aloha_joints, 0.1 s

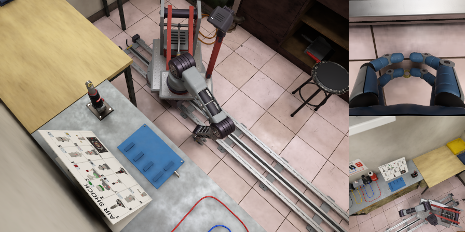R joints -34 98 110 -23 -28 9, 477 189 8, -12 13 -98, 70 71 1, 10, tips 18 -13 131, 18 13 131, -18 13 131, -18 -14 131. Torso joints 23. Base. Camera 1178 -112 1907, -43 5 -90, 0 100 6
[-0.599, 1.707, 1.917, -0.396, -0.488, 0.158, 0.08, 0.018, -0.013, 0.131, 0.018, 0.013, 0.131, -0.018, 0.013, 0.131, -0.018, -0.014, 0.131, 0.023, 0.000, 0.000, 0.000]

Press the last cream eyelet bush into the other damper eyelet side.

[-0.679, 1.711, 1.924, -0.198, -0.503, 0.060, 0.08, 0.018, -0.013, 0.131, 0.018, 0.013, 0.131, -0.018, 0.010, 0.130, -0.018, -0.010, 0.129, 0.023, 0.000, 0.000, 0.000]
